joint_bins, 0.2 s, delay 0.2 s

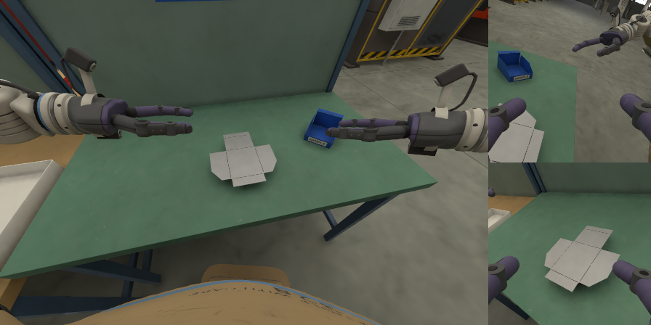R joints 55 77 -27 139 -45 9 -147, 375 -179 272, 48 79 -37, 73 -60 -33, 86, tips 0 -54 146, 0 48 147. L joints 48 66 -21 137 -40 18 -155, 339 124 306, 26 -95 -19, -89 -31 34, 86, tips 0 54 146, 0 -48 147. Torso joints 462. Base. Head 3 50. Camera 100 4 477, 64 3 -77, 5 -100 0

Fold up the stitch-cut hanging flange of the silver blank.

125 112 117 126 121 114 144 114 128 132 128 128 122 128 140 106 108 123 109 87 139 116 128 124 128 128 134 128 128 128 128 128 128 128
